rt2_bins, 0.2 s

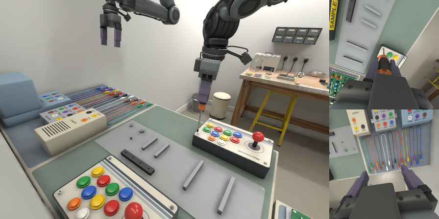R 275 -289 325, 17 0 -99, 0 -100 0, 94. L 306 234 209, -2 -6 -100, -96 -26 4, 32. Base. Camera 753 401 400, -71 -52 -48, -60 80 4

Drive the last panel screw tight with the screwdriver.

0 128 128 128 128 128 128 0 128 128 128 128 127 81 192 128 128 128
